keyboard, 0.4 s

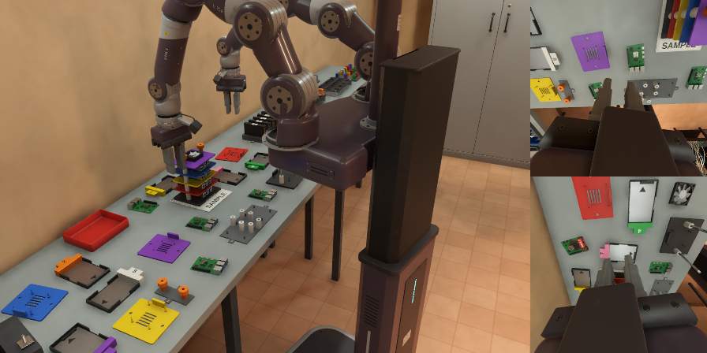R -133 527 1498, -1 100 0, 97 1 -23, 20. L -263 536 1080, 0 100 -1, 67 1 74, 24. Base. Camera 1604, -2 47 88, 100 4 0

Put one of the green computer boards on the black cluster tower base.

R> a3 f1 s1 L> a3 f1 s1 B 50 -16 -4.6
